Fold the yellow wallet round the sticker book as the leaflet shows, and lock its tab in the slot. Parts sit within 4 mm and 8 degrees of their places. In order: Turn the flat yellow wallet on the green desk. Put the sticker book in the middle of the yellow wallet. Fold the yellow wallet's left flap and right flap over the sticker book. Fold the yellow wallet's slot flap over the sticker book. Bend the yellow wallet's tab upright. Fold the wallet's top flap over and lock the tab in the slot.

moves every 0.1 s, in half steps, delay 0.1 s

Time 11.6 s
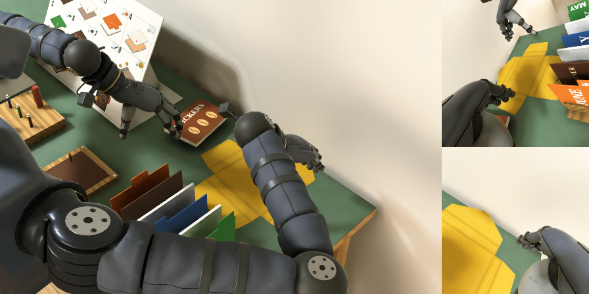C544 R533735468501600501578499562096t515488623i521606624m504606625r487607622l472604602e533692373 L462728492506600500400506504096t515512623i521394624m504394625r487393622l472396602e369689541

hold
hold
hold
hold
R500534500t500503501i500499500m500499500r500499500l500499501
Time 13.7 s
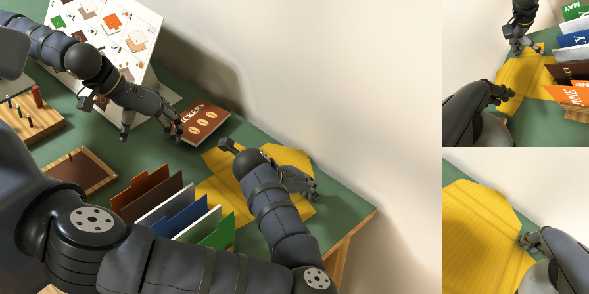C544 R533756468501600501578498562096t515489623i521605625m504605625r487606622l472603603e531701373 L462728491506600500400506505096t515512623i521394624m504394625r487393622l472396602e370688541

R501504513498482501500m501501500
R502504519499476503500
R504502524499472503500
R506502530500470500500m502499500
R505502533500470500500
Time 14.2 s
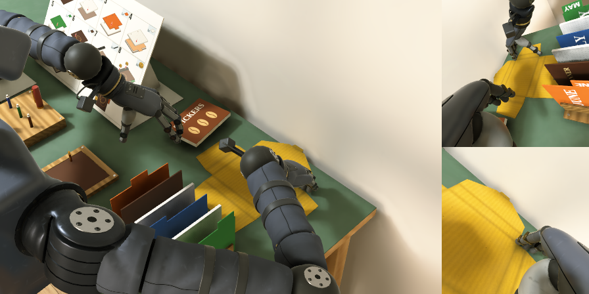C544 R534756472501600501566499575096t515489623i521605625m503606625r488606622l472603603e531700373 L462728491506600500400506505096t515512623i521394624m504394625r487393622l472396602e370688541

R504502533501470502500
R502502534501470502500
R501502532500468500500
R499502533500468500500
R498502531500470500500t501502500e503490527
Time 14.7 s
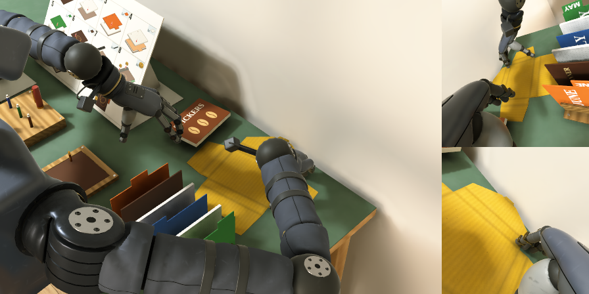C544 R534756481501600501543499590096t515488623i521605625m505605625r487606622l472603603e532700378 L462728491506600500400506505096t515512623i521394624m504394625r487393622l472396602e370688541

R494502531500472500500t501503501m500500501
R490502528500472500500
R488504523500474500500m499500500
R489504520500476500500
R489504516499480503500t500501500
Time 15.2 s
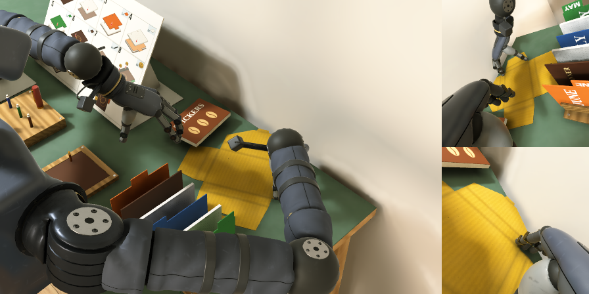C544 R533756488501600501519499598096t516490624i521605625m504605626r487606622l472603603e532698384 L462728491506600500400506505096t515512623i521394624m504394625r487393622l472396602e370688541

R490504513499484503500
R492504508500490500500
R493504505500492500500m501501500
R494504502
Rt500502500
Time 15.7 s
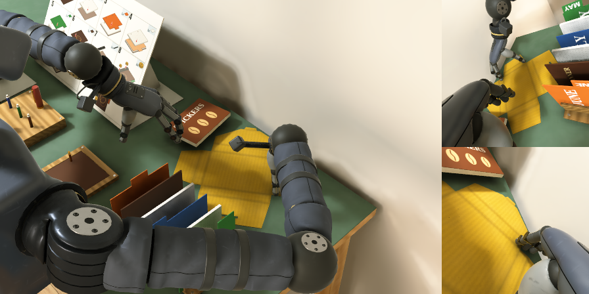C544 R531756491500600502505498600096t515489623i521605625m503605625r487606622l472603603e532698387 L462728491506600500400506505096t515512623i521394624m504394625r487393622l472396602e370688541

hold
Rt500503500
Rt500504501m501500501
R496502502500496500500
R493502503500490500500t501504501
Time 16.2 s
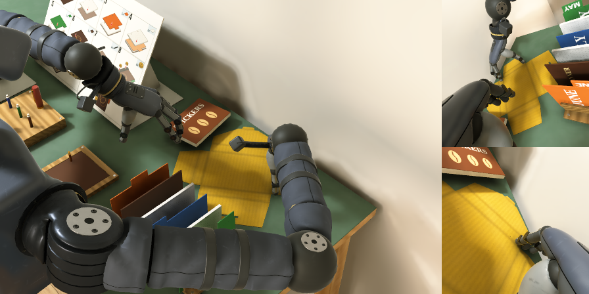C544 R530756491500600502505498600096t515490623i521605624m504605625r487606622l472603603e532698387 L462728491506600500400506505096t515512623i521394624m504394625r487393622l472396602e370688541

R492504506498486501500
R490504507498484501500t501502500
R491504504500484500500
R493504503500488500500
R494504501498494501500
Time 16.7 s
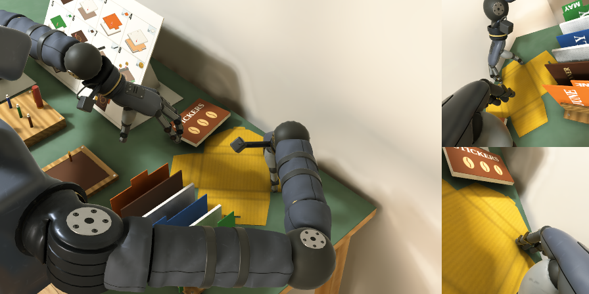C544 R529756493500600502493498600096t516493623i521605625m504605626r487606622l472603603e532699389 L462728491506600500400506505096t515512623i521394624m504394625r487393622l472396602e370688541

hold
Rm500499499
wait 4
Rm501499501
Ri500499500
hold
hold
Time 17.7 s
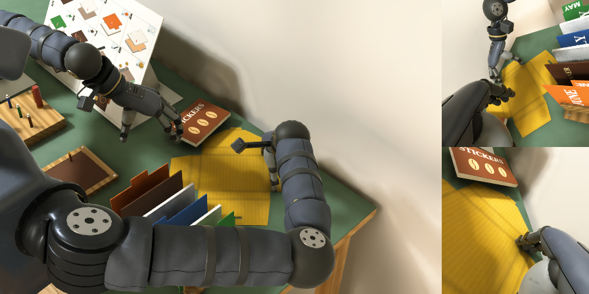C544 R528756493500600501490499600096t515492623i521605625m504605625r487606622l472603603e532699390 L462728491506600500400506505096t515512623i521394624m504394625r487393622l472396602e370688541

hold
hold
hold
hold
hold
Rm500498500
hold
hold
Rm500499501
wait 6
R499504494
R499502492
R499498492t501501500m501498500
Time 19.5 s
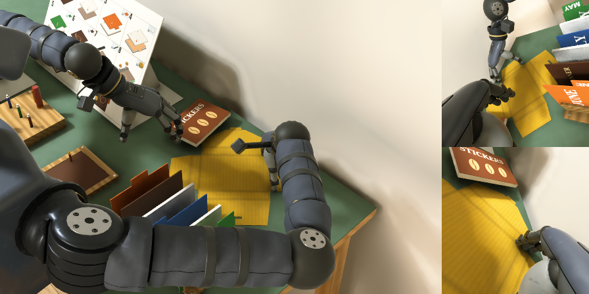C544 R528756493500600502490498599096t515493623i521604625m504606626r487606622l472603603e532699389 L462728491506600500400506505096t515512623i521394624m504394625r487393622l472396602e370688541

R497488497
R485458511500494500500
R469430529500486500500t500497501m500501500e503468527
R450428546500474500500t499496500
R436442558500466500500t499496500m499501500
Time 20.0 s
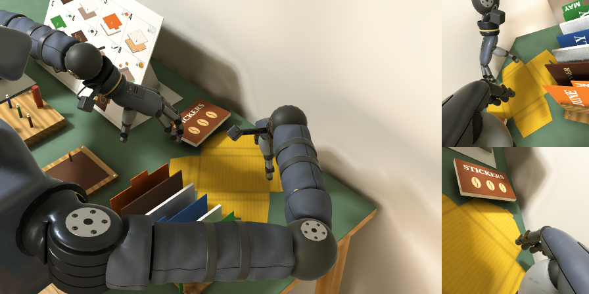C544 R523746496500600501483499599096t516492624i521604625m505604626r487606622l472603603e532696391 L462728491506600500400506505096t515512623i521394624m504394625r487393622l472396602e370688541

R426456567501464502500
R424464570503464501500
R420474572503464501500e470492592
R418480573500464500500
R420488572500464500500
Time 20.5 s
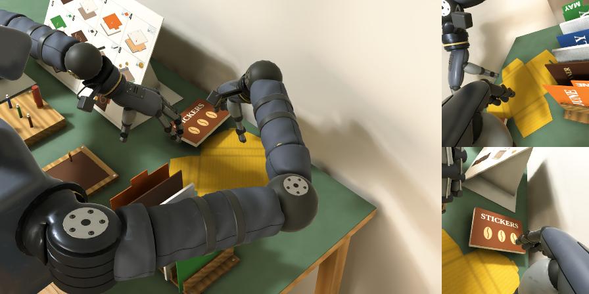C544 R503736514498600502451498587096t515489623i521604625m504605626r487606622l472603603e527693412 L462728491506600500400506505096t515512623i521394624m504394625r487393622l472396602e371688541

R425494569503462501500
R436504558503462501500
R449510544503464501500
R468514527503468501500
R486512513502476499500
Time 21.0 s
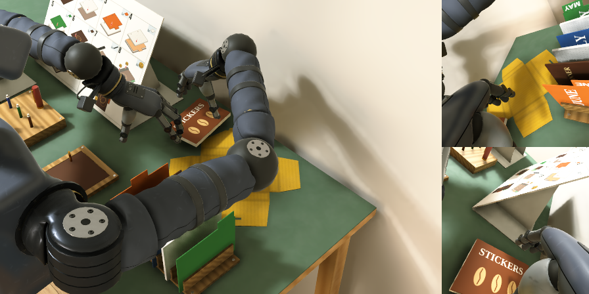C544 R486737530497600502425496566096t515489623i521604625m504605626r487606622l472603603e513694435 L462728491506600500400506505096t515512623i521394624m504394625r487393622l472396602e371688541

R497508503500488500500
hold
R500500500500500500500
R500500500
Ri500501500
Rt500497499i500505498m500502499
Rt500489495i500513493m500509495r500505498l500502499
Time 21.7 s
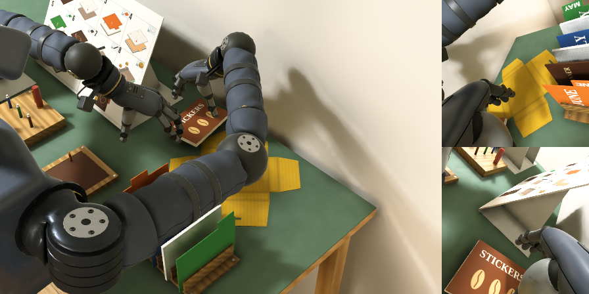C544 R485738531497600502420496559096t515489623i521604624m504605626r487606622l472603603e509695440 L462728491506600500400506505096t515512623i521394624m504394625r487393622l472396602e370688541

Rt500481489i500520487m500516490r500511494l499508494
Rt500479486i500519486m500517488r500521486l499514489
Rt503485488i500511491m500517488r500516488l499516487
Rt502492492i500507494l498516485
Rm500507495r500507494
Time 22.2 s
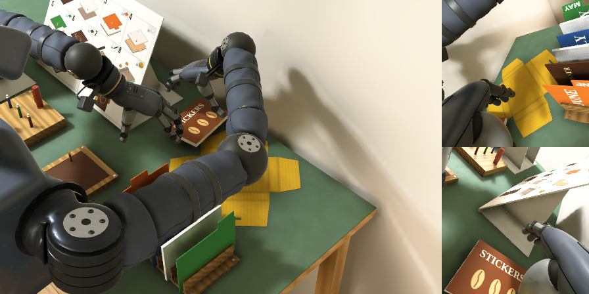C544 R485738531497600502420496559096t516467610i521626610m504624613r487624610l471614595e509695439 L462728491506600500400506505096t515512623i521394624m504394625r487393622l472396602e370688541

Rt497499499
R500502500t498503503i500495504m500495504r500497503l502495506
R500516500t498511509i500487510m500488510r500489509l502489511
R500530500t500512509m500488510r500489509l502489511
R502536499t500511508i500488509m500488509r500488509l500490508
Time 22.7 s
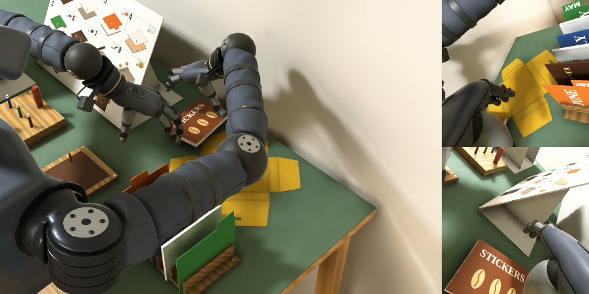C544 R485739531497600502420496559096t515467610i521624612m504625613r487625609l472617592e509695439 L462728491506600500400506505096t515512623i521394624m504394625r487393622l472396602e370688541

R502536499t500507504i500489507m500488507r500489507l500495504e498512496
R500534500i500495503m500494503r500495503l500496503
R500528500t500504502i500495503m500495503r500495503
R500522500t500505503m500498501
R500518500t500502502i500498501m500499501
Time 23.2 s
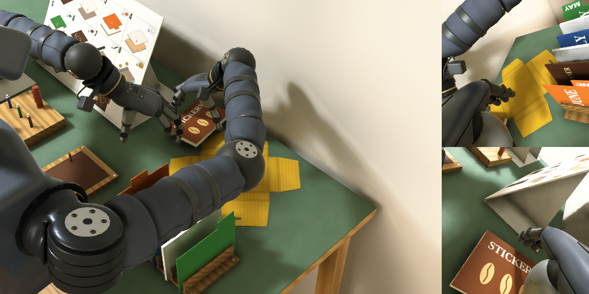C544 R485748531497600502420496559096t515480618i521611622m504611623r487612619l472607600e508699439 L462728491506600500400506505096t515512623i521394624m504394625r487393622l472396602e370688541

R500514500t500503500i500494502m500497501
R499510498t500502501i500499500m500499500
Rt500506502i500498501m500498501
R500502500t500509503i500497501m500498500
Rt500513503i500494502m500497500
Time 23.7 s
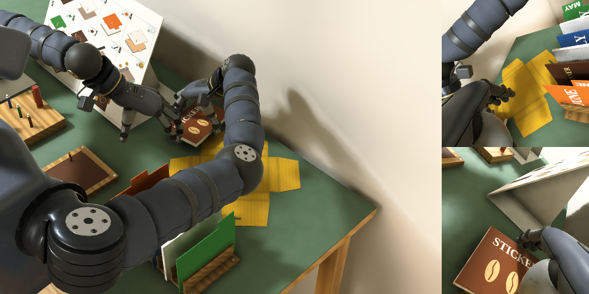C544 R485752530497600502420496559096t515485621i521607623m504608624r488609621l472607601e507701439 L462728491506600500400506505096t515512623i521394624m504394625r487393622l472396602e370688541

Rt500502502m500494501r500492501l500493504
Rt500494499i500496501m500502500r500490501l500492504
Rt500499500i500493502m500502500
Rt500510502i500492502m500501500l500498501
Rt500515503i500491502m500497501
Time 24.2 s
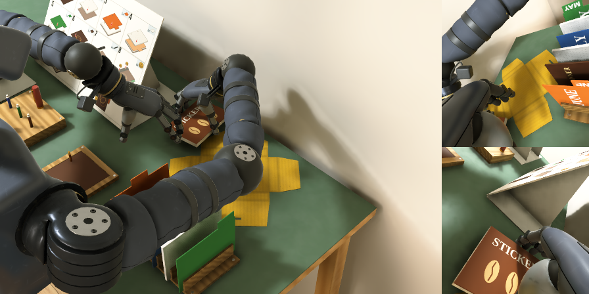C544 R485752531497600502420496559096t515488623i521601625m504606625r488601621l472599605e507701439 L462728491506600500400506505096t515512623i521394624m504394625r487393622l472396602e370688541

Rt500513502r500497501
Rt500518504i500485501m500492501l500495503
Rt500517504
hold
Ri499487501m500498500r500498500
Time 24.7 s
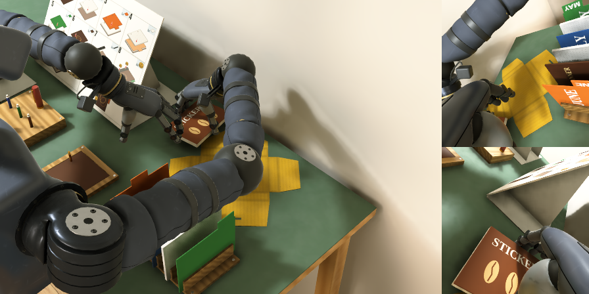C544 R485752531497600502420496559095t515490623i521599625m504600626r488600622l472596607e507701439 L462728491506600500400506505096t515512623i521394624m504394625r487393622l472396602e370688541

hold
Lm500501500
Li498500500m500515500r500508501l500501501
Li496500500m500547485r500538496l502520507
Li495500500m501555465r502563471l505552498
Lm502543453r502554450l507563471
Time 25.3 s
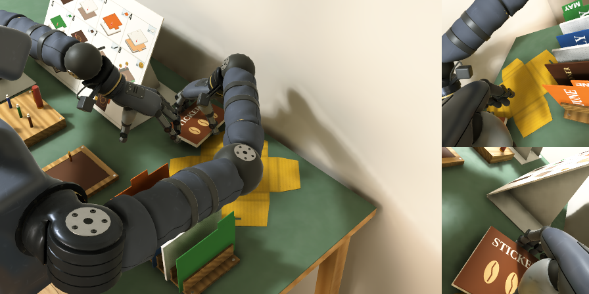C544 R485752531497600502420496559095t515489624i521599625m504600626r487600622l472594607e507701440 L462728491506600500400506505093t515512623i519394624m504413624r487406623l472400605e370688541

Li498500500m502519464r503528451l505542452
hold
Lm501501494l500500482
Lm500500498r500499497
R503490497500508500500 Lt500492501i499508501r500500498l501500498
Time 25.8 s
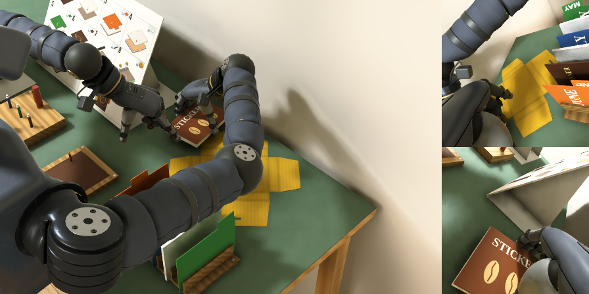C544 R485752531497600502420496559095t515489624i521599625m504600626r487600622l472594607e507701440 L462728491506600500400506505071t515512623i516395624m506457575r490460568l478461562e370688541

R506472489500522500500 Lt500488501i500511501r500500499
R514462477500532500500 Lt500488501i500512501
R519464463501536502500 Lt500489498i500513492
R525476452501536502500e557480430 Lt500489491i500514486
R530484443500534500500 Lt501487483i501512483
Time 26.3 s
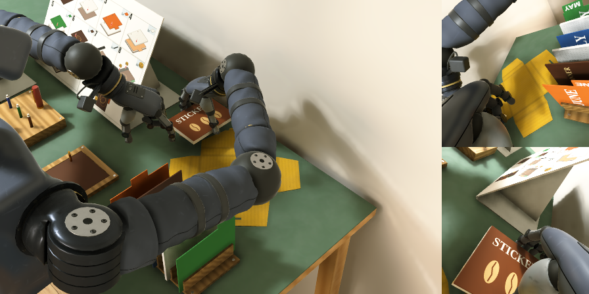C544 R488746526498600503433496575095t515490624i521599625m504600626r487600622l472594607e516699430 L462728491506600500400506505050t515498624i515410624m506456575r490460566l479461560e370688541

R534492437500534500500 Lt500490485i501510489
R536500432501536502500 Lt500489490i501510496
R538508431501536502500 Lt501489496i501510499
R538512431498536501500 Lt502490499i501505500
R536516437498536501500 Lt501491500i500505500
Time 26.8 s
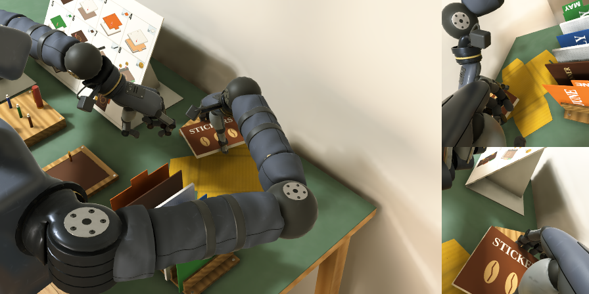C544 R497745509498600504461495592095t515490624i521599625m504600626r487600622l472594607e528696409 L462728491506600500400506505022t516480607i517429608m506456575r490460566l479461560e370688541

R532520443498534501500 Lt499502499i500502499l500500499
R527522451498534501500e511498450 Lt499499498i501507497m500500497r500500498l500500498
R520522461500534500500 Lt500501500i500502500m500500499r499500500l500500499
R513520475499530498500 Lt501498500m500500501l500500501
R507516486497524499500 Lt501498501m500500502r500500501l500500501
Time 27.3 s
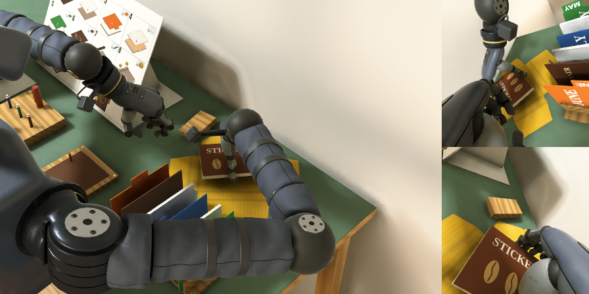C544 R505750495499600504492496600095t515490624i521599625m504600626r487600622l472594607e532696393 L462729491506600500400506505013t516474606i518436606m506457573r490460565l479461559e370688541

R502512495500514500500t500517503r500497501 Lt501494498i501506498m500500499r500499499l500500499
R502514499500506500500 Lt500498500i500501500m500499500r501500500l501500500
R500514500 Li500499500
R498516501 Lm500500501r500500501l500500501
R498512501
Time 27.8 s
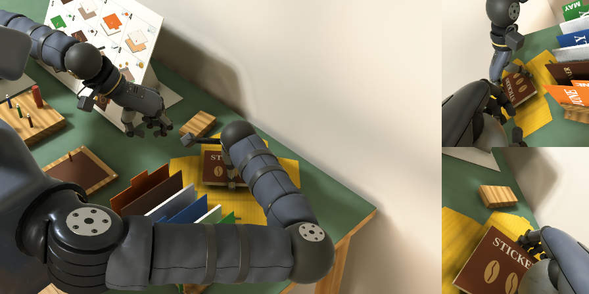C544 R506754493500600504504496600095t515490624i521599625m504600626r487600622l472594607e532698391 L462728491506600500400506505009t517471606i518436607m506456574r490460566l479461559e370688541

Ri500486501r500498500
hold
hold
R500500500t500508502i500493501m500499500r500499500
Rt500501500i500500501m500501500r500500501
Rt500499500i500502500m500502500r500502500l500501499
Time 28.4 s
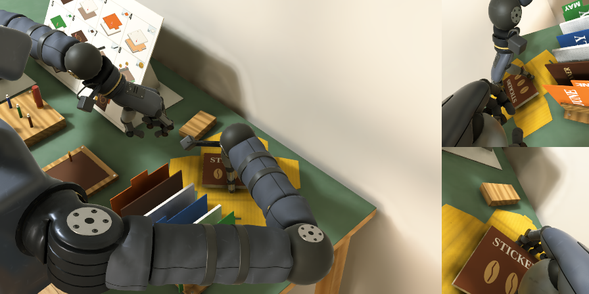C544 R506756493500600504504496600095t515489623i521599624m504600626r487600622l472594607e532699392 L462728491506600500400506505010t517471606i518435607m506457574r490460566l478461560e370688541

Rt500498499i500503500m500503500r500503500l500503499
Rt500497499i500503500m500504500r500504500l500504498
Rt500494497i500509498m500507498r500507499l500508496
Rt500497499i500507498m500505499l501508496
Rt500499500i500504499l500509495
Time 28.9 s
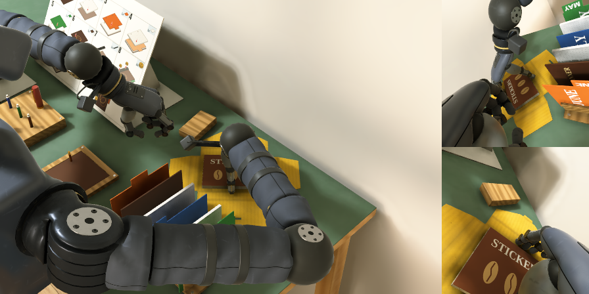C544 R506756493500600504504496600096t515484621i521607624m504606625r487606622l472600604e532699392 L462728491506600500400506505010t517471606i518435607m506457574r490460566l478461560e370688541

R500488500t500502501l500505497
R500470500
R502454499i500499500
R499450498
R499460498
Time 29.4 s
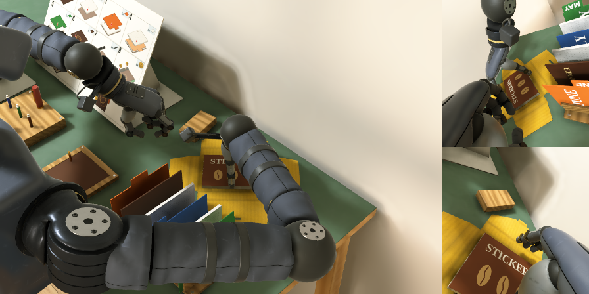C544 R506749493500600504504496600096t515485622i521608623m504608625r487608621l472607601e532697391 L462728491506600500400506505010t517471606i518435607m506457574r490460566l478461560e370688541

hold
Rl500499500
hold
R500500500
Rm500499500
Rt500501500i498499500m500483499r500493501l500498501
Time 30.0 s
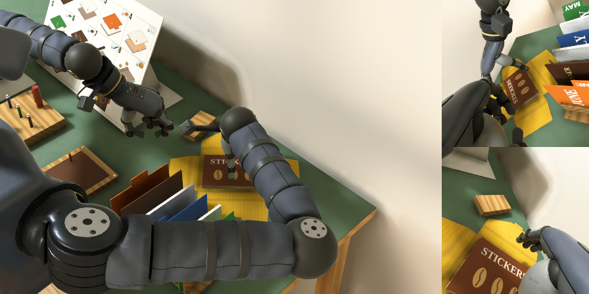C544 R506745493500600504504496600096t515486622i521608623m504608625r487608621l472606601e532695391 L462728491506600500400506505010t517471606i518435607m506457574r490460566l478461560e370688541

Rt500501501i496498501m500455488r500461497l501484506
Rt500502501i495498501m502442465r502436471l505448499
Ri496498501m503455453r503443452l507436472
Rm502479463r502471454l505454456
Rr501494475l503483461
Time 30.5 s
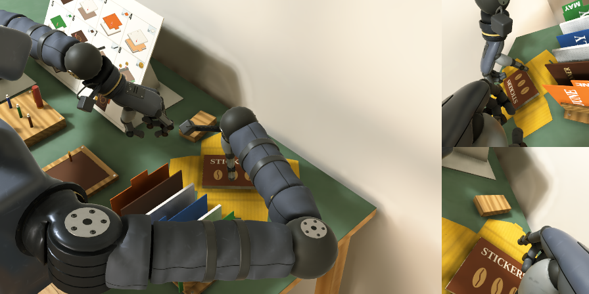C544 R506745493500600504504496600075t515487623i516606624m505548593r489546596l476555600e532695391 L462728491506600500400506505010t517471606i518435607m506457574r490460566l478461560e370688541

Rm500499494l500499482
Rm500500498
R502498499500496500500t500508501i500492501r500501495l500500498 L502502499
R504496500500490500500t500512501i500489501 L506508499
R510494498500486500500t500512501i500486500 L511514500
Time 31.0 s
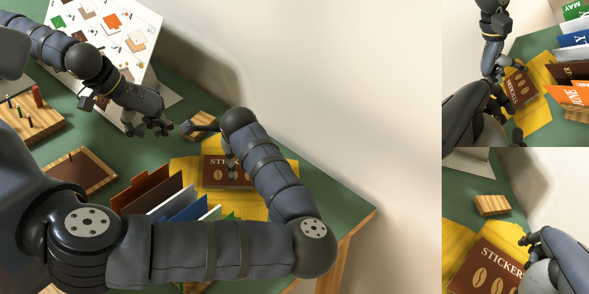C544 R506745493500600504503496600069t515489623i515603624m506543574r490540570l478539561e533695391 L462729491506600500400506505010t517471606i518435607m506457574r490460566l478461560e371688541

R514494498501482502500t500511497i499486491e503488488 L512520502
R521496498503482501500t500511491i500486484e502488490 L511522500
R526498495502482499500t501514483i501489484 L509522500
R530500494500482500500i501490490 L507522501
R534500494500484500500t500511490i501489497 L507522501
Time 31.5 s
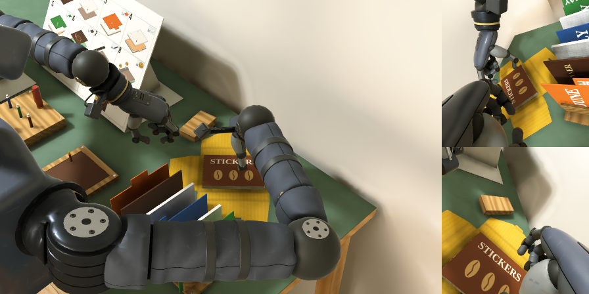C544 R511744493499600504488496599036t516511616i516579611m506543574r490541566l478539560e533692389 L465734491506600500400506505010t517471606i518435607m506457574r490460566l478461560e373691541

R537504495500484500500t500511496i501489500 L509522500
R539504494500482500500t501510499i501495500 L509522500
R543506492501482502500t501509500i500496500 L507524501
R544508492501482502500t500500499i501496498m500500499r500500499l501501499 L507524501
R544508492502482499500t499496500i500497500m501500500r500499500l501500500 L506522499
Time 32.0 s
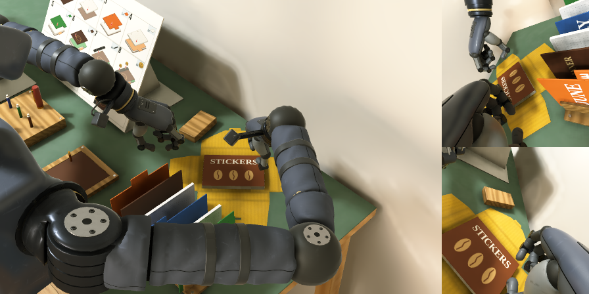C544 R521745491498600504472495596015t517526607i517568608m506543574r490541566l478539560e533694387 L467740491506600500400506505010t517471606i518435607m506457574r490460566l478461560e374695540

R544508492502482499500t500499500i500499500m500500501 L506522499
R543510492500482500500t501502500m500500501 L507522501
R543512492500482500500t501504500 L507522501
R541512495500484500500t500503499i500496499m500500499r500501499l500500499 L507524501
R539514494500484500500t501508497i502491496m500500497r500500497l500500498 L504524500
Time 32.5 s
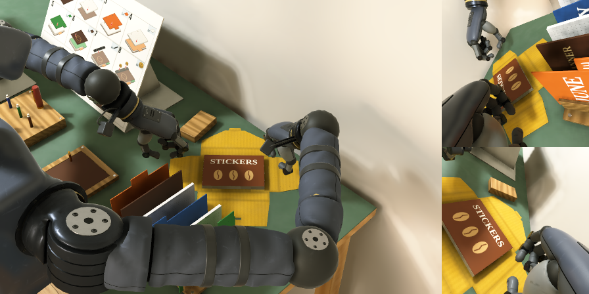C544 R532748489497600505457494590013t517527606i517565607m506543574r490540566l479539560e532697389 L469746491506600500400506505010t517471606i518435607m506457574r490460566l478461560e375698539

R536512493500482500500t500502499i500498499m500501500r500501500l500501500 L504522500
R533512495502482499500t500500501i499503501m500500501r500500501l500500501 L504520500
R529514496501482497500l500500501 L504518500
R524518496499482498500m500500501 L503516501499498498500
R521516498500484500500 L500514500
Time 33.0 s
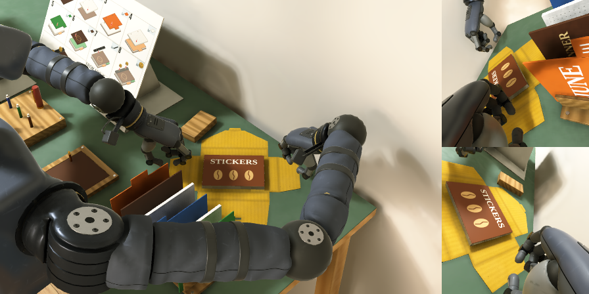C544 R542751487496600505443494582009t517530606i518564607m506543574r490540566l478539560e531699394 L470752492506600500400506505010t517471606i518435607m506457574r490460566l478461560e376702538

R514514498500486500500 L500512500e500500500
R506510499500488500500 L500510500
R504508498500490500500 L502506499
R499516498 L502514499
R497530499 L503530501
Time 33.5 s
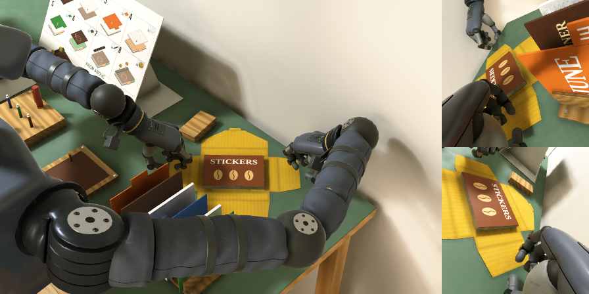C544 R545755487495600505433494574010t517529606i518565607m506544574r490540566l478539560e529701401 L471755492507600500400507504010t517471606i518435607m506457574r490460566l478461560e376703538

R496534500e499506503 L503534501
R498524501e499504503 L504524498
R498510501 L502512499
hold
hold
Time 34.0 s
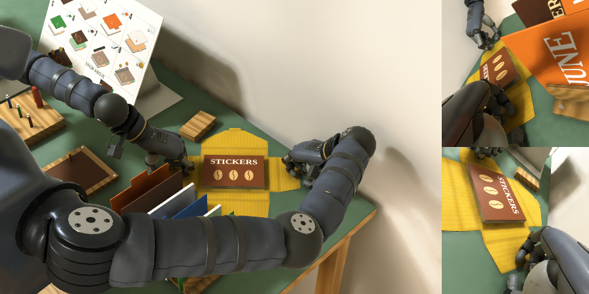C544 R545761487496600505433494574010t517529606i518565607m506544574r490540566l478539560e529703401 L471761492507600500400507504010t517471606i518435607m506457574r490460566l478461560e376706537

L500500500
R500502500t500499500
R497502499
R492502501 L504502500
R491502500i500501501 Lt500500501
R496502500t501500501
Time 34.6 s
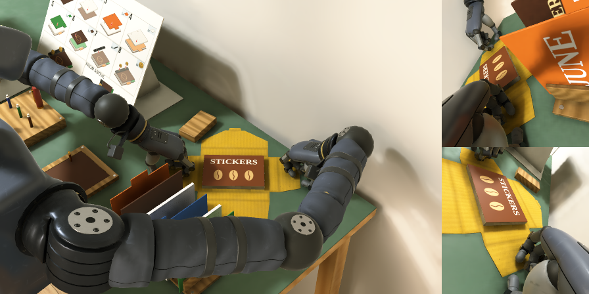C544 R543761487496600505433494574011t517529606i518565607m506544574r490540566l478539560e529703401 L472761492507600500400507504010t517471606i518435607m506457574r490460566l478461560e377707537

hold
hold
R496502500 L504502500
R492502501 L509502500
hold
L506502499499500503500t501499500
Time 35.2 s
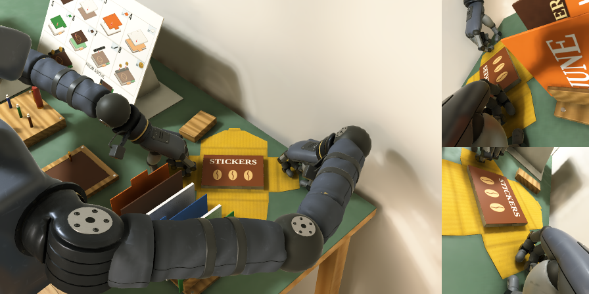C544 R543760487496600505433494574012t517528607i518565608m506544574r490540566l478539560e529703400 L472761491507600500400507504012t517472607i518435607m506457574r490460566l478461560e378707537

R496500500500500496500 L506500499499500507500
R494496501500500489500 L506496499500500511500t501498499
R494492501499500483500t503501499 L506492499501500517500t501497499
R492490501499500478500 L506490499501500522500t500496498
R492488501500500474500t503502498 L508490499501500523500
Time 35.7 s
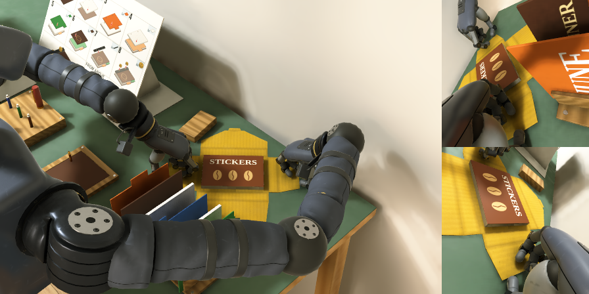C544 R542760487505600504432501574012t517527608i518565608m506544574r490540566l478539560e530702398 L473760492496600500400496504013t518474608i518435607m506457574r490460566l478461560e382704537

R490488502500498474500t503503498 L508490499502500525500t500495497
R490488502500500474500 L509488500502502525500t500494497
R490490502500500474500 L509488500500500526500
R490490502500500474500t503504498 L511490500501500528500t500493496
R488490503500500474500t503504497 L511490500501500528500
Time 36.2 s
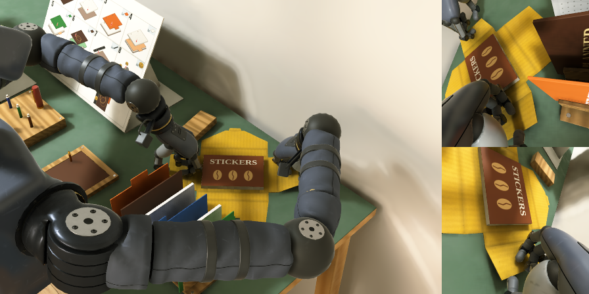C544 R542757487529596503434517573013t517527607i518565608m506544574r490540566l478539560e532697393 L473758492473596500404473504013t518474607i518435607m506457574r490460566l478461560e394698536

R488490503499500472500t503505497e505476496 L511488500502500525500t500492496
R488492503498500475500e504476498 L510490498501500523500
R493494503500500485500 L506494499501500517500
Rt503505498 Lt501493497
R496500502
